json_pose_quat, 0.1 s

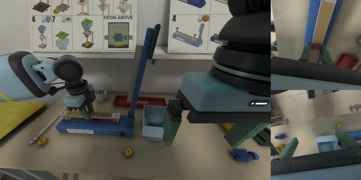R 346 -119 988, 0 0 -100, 0 100 0, 110. L 531 204 850, 1 0 -100, 100 -5 1, 27. Base. Camera 255 0 1153, 84 0 -54, 0 -100 0
{"right": {"position": [0.346, -0.119, 0.988], "rotation": [0.000, 0.000, 1.000, 0.000], "gripper": 0.110}, "left": {"position": [0.531, 0.204, 0.850], "rotation": [0.004, 0.725, 0.689, 0.001], "gripper": 0.027}, "base": [0.000, 0.000, 0.000]}

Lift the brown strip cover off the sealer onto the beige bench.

{"right": {"position": [0.346, -0.120, 0.988]}, "left": {"position": [0.518, 0.203, 0.849], "rotation": [0.004, 0.728, 0.686, 0.001], "gripper": 0.000}}
